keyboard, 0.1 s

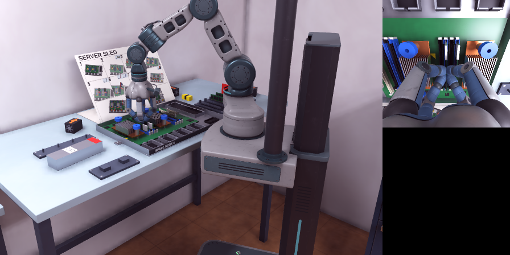R -193 536 1347, 0 100 1, -100 0 -2, 3, tips 0 -11 155, 11 0 156, 0 11 156, -11 0 156. Base. Camera 584, 0 39 92, 100 0 0

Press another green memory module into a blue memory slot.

> f2 x3
